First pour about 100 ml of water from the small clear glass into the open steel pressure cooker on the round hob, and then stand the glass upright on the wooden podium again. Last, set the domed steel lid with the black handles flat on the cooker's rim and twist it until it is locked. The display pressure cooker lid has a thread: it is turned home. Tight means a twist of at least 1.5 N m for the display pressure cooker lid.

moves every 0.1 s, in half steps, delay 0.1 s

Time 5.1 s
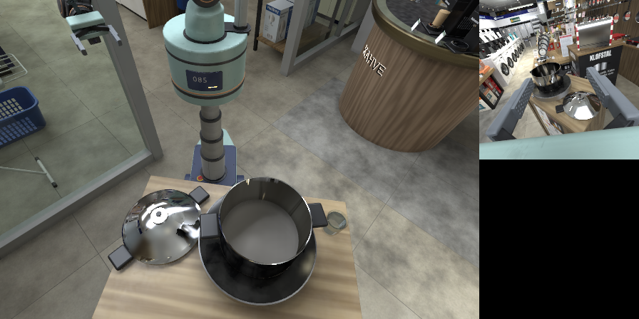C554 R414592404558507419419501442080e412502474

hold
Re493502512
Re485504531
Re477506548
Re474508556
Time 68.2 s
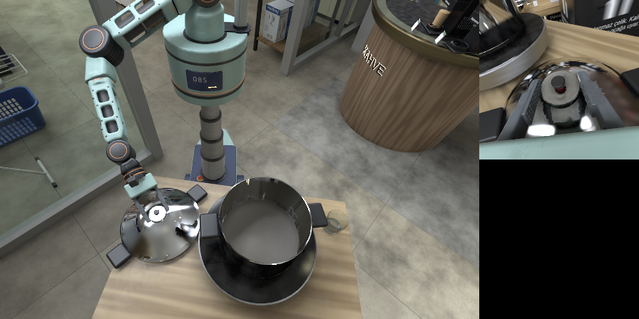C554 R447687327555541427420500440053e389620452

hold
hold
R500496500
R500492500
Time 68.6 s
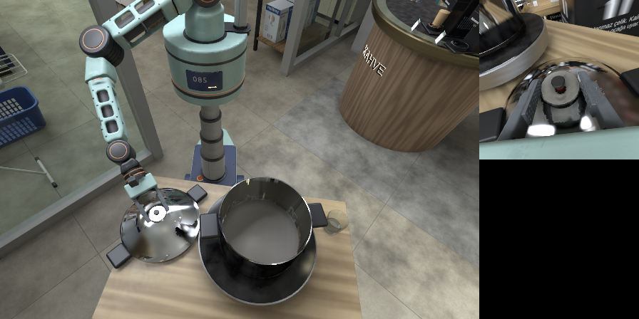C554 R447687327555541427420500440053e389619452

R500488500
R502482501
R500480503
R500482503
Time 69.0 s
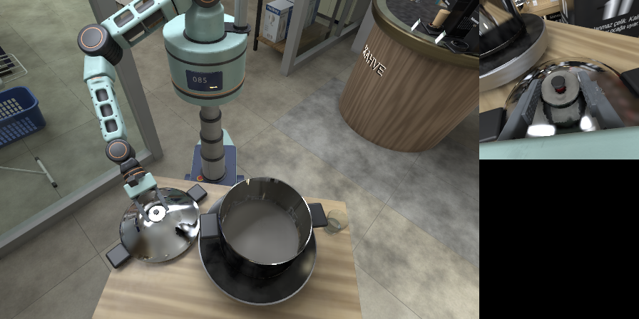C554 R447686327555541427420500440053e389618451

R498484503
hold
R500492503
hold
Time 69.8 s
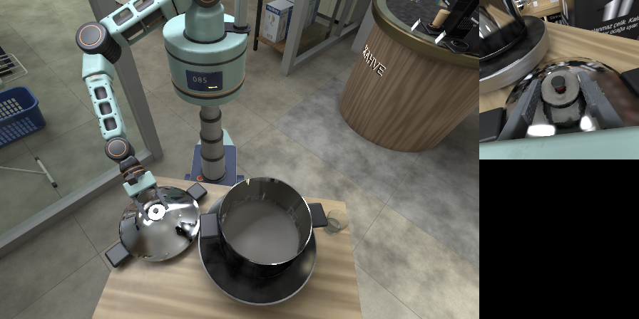C554 R447684327555541427420500440053e388616452

hold
hold
R499488502
R498480503
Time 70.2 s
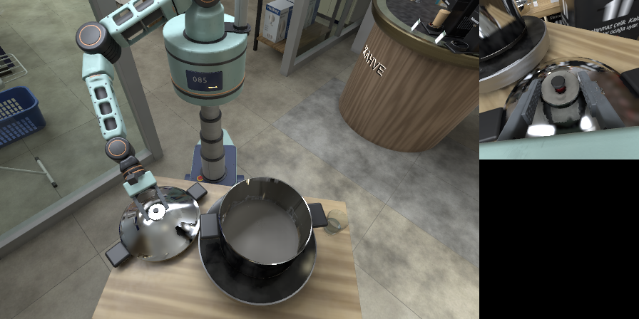C554 R447684327555541427420500440053e388616452

R496464502
R495450504
R492430504
R489414505
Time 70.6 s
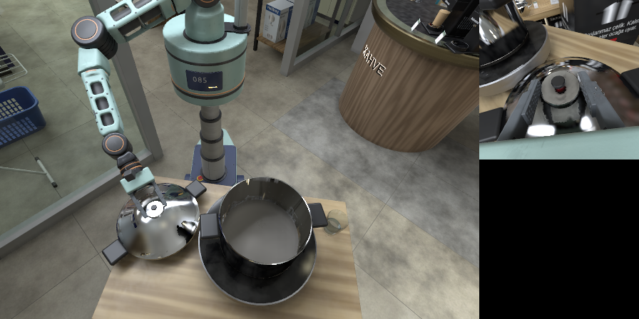C554 R446678327555541427420500440053e386612452

R488396503
R488384503
R486374505
R486372505
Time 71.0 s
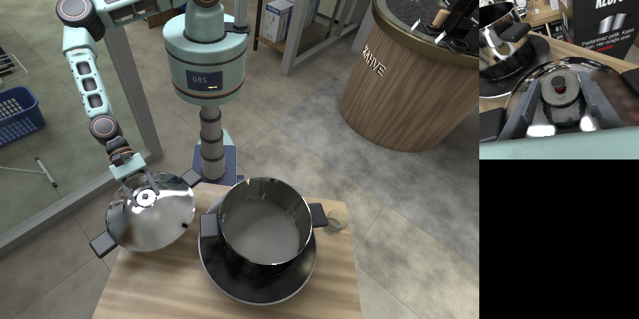C554 R444659328555541427420501440053e382597452

R492374504
R502382501
R518398499
R534414495
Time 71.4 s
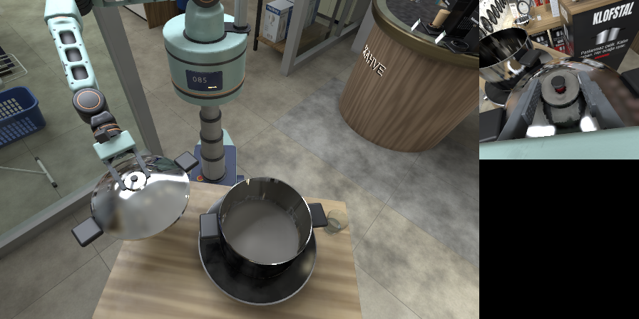C554 R443638328555541427420500440053e380577454

R553432492
R571446487
R589464483
R605478482
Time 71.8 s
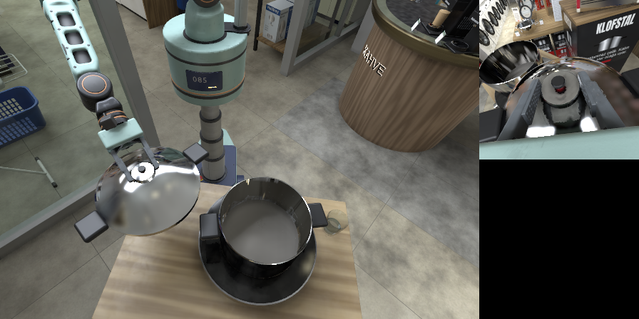C554 R453626326555541427420500440053e383566450

R616490480
R623496481
R624498479e561484423
R624498479e565484424
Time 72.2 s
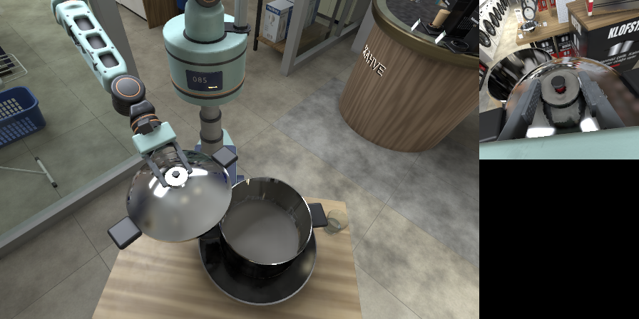C554 R474625322555541427420500440053e391563439

R624496479e569488426
R625498482e572494429
R623498481e579494429
R623498481e584494432
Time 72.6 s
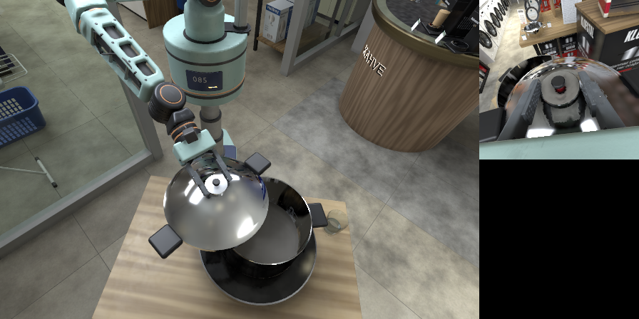C554 R498626318555541427420500440053e403561425

R619500480e586498436
R609506483e581506443
R585512488e565514455
R562518493e546522467
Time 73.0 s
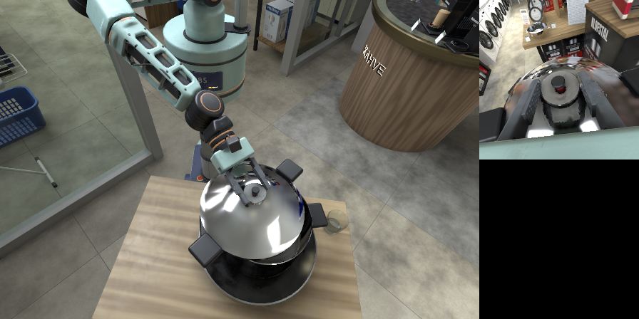C554 R519627313555541427420500440053e419560413

R537516497e527522480
R520510497e517516487
Re506510495
hold
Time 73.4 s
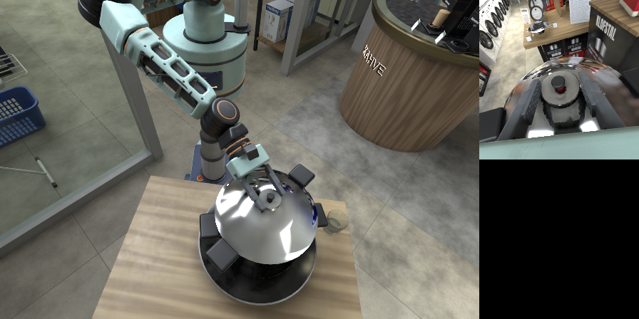C554 R526631312555541427420500440053e426564408

hold
R498494503
hold
hold
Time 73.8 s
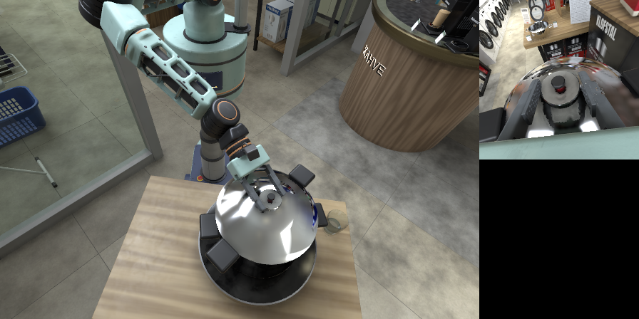C554 R526631312555541427420500440053e426564408

hold
R500496503
R499500502
R499504502
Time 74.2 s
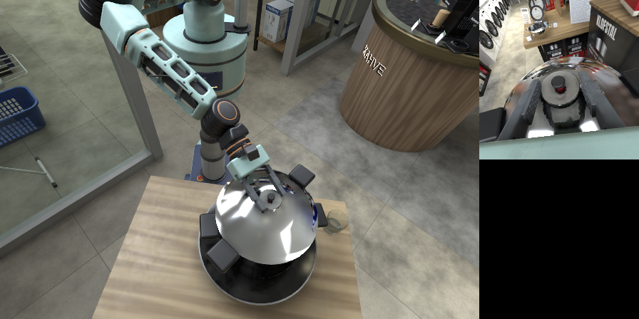C554 R527631312555541427420500439053e426564408

R499506502
R499506502
R499504502
R500504503
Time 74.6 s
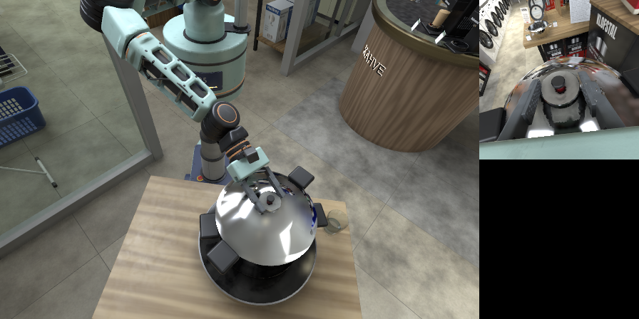C554 R526633312555541427420500439053e426566408

R499506504
R499508504
R499512504
R500496503
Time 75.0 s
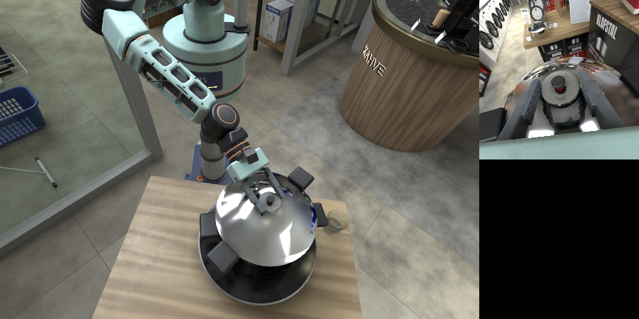C554 R526633312556540427420501440053e426567408

hold
hold
hold
hold
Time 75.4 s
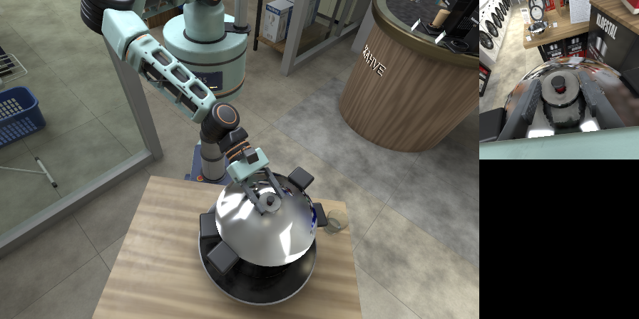C554 R526633312555540427420501440053e426567408

hold
hold
R499498504
R499504504499500502500
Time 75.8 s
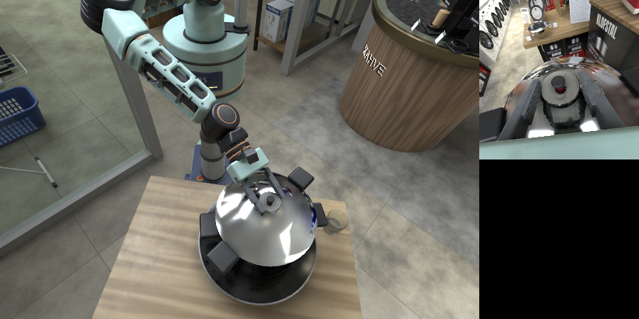C554 R526633312555540427420501440053e426567408

R499510504
R499516504
R499522504
R499528504
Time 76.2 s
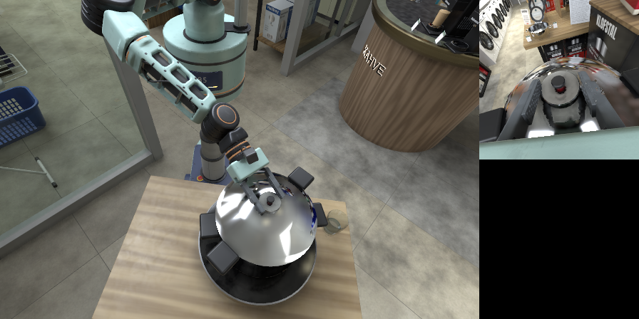C554 R526633312556539427420501440053e426568407

R499532504502504504500
R498536503503512502500
R498538503505520504500
R496538502506524502500
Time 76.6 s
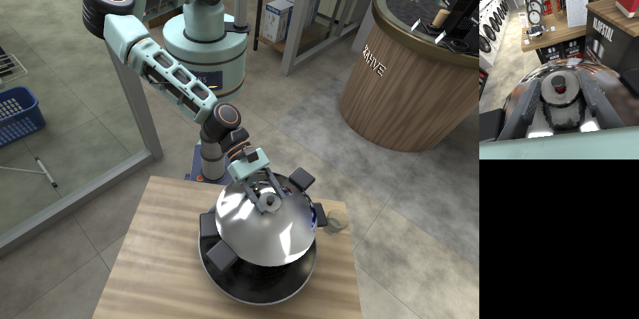C554 R526633312552537423418500443053e425570407

R496540502508524503500
R498540503508524503500
R498540503509524504500
R498538503510524503500
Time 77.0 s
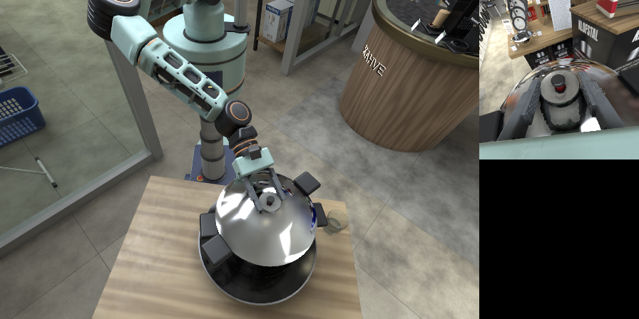C554 R526634311540537416410500457053e429570406

R498540503509526504500
R498540503508526503500
R498540503508526503500
R498542503509526504500
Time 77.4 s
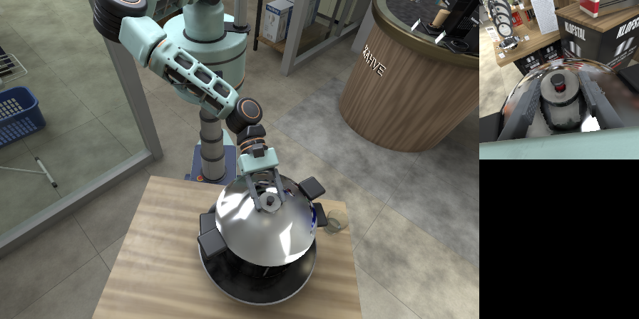C554 R525634311528536411404501471053e433570404

R498542503509528504500
R498542503509528504500
R498542503510528503500
R498544503512528504500
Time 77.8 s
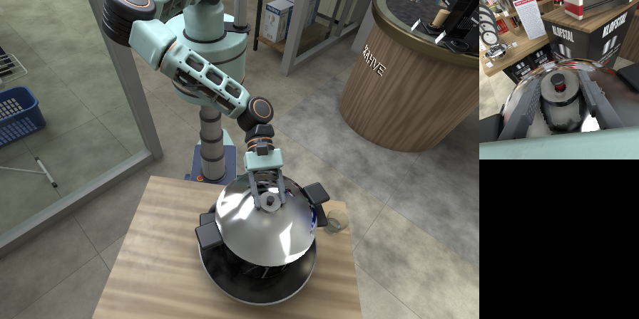C554 R524634311514536408401501485052e439570402

R498544503512530504500
R498544503513530502500
R498544503513532502500
R498544503512532501500
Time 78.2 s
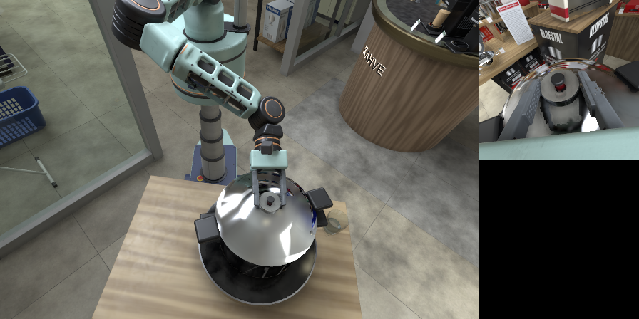C554 R524634311501536407400501499052e445571400

R498544503512530501500
R499544504512524501500
R499546504512518501500
R499544504512516501500
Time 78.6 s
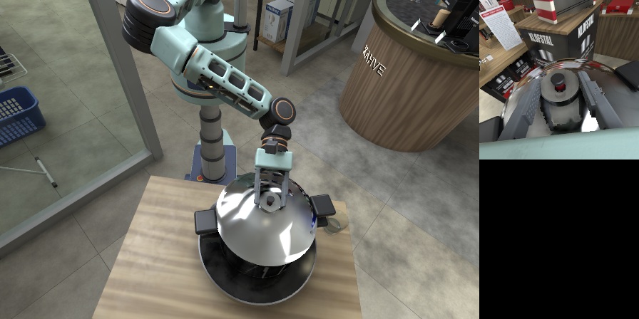C554 R523634311490536407401501511052e450572398

R499544502513518499500
R498546503513520499500
R504500495500500500500
hold
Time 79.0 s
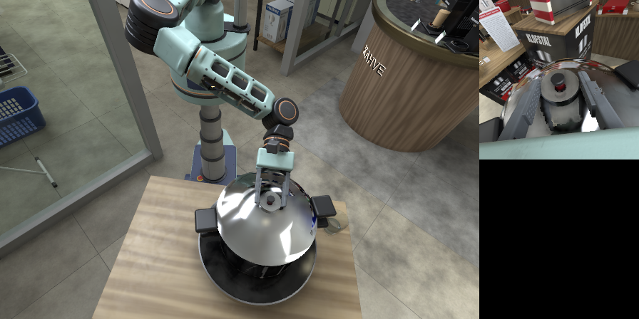C554 R523634311487536407401501515052e452573398

hold
hold
hold
hold
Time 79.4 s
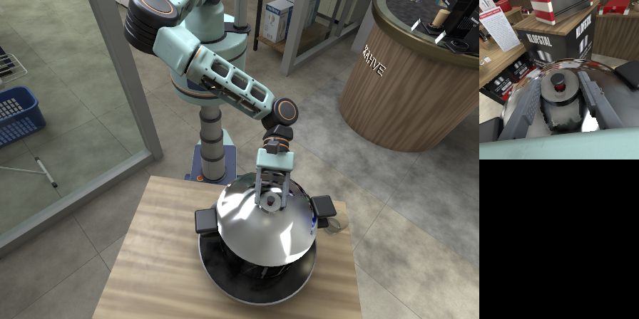C554 R523634311488536407401501513052e452572398

hold
R502504497
R502508497
R502514497
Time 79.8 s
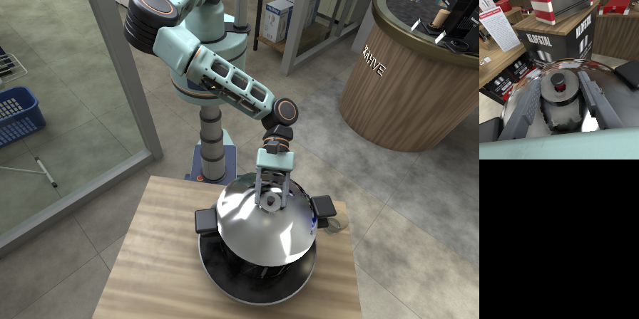C554 R523634311488536407401501513052e452572398

R502520497
R502526497
R502532497
R502536497
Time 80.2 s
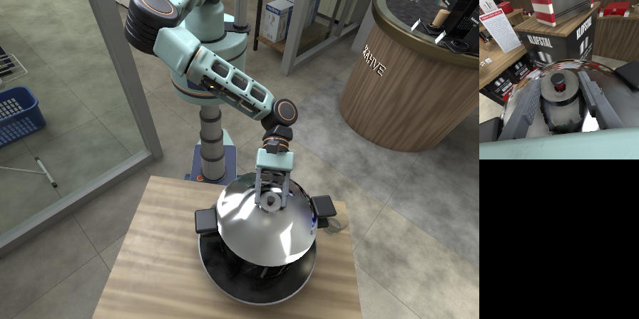C554 R523634311488534407401501513052e452572398

R502538497506502499500
R501540498506506499500
R501542498508508499500
R501542498508512499500
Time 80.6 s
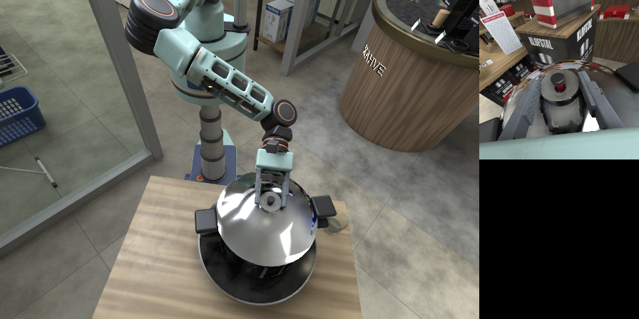C554 R523634311488532406401501513052e452573398

R500542497508514499500
R500542497508518499500
R500544497511520498500
R500544497511522498500
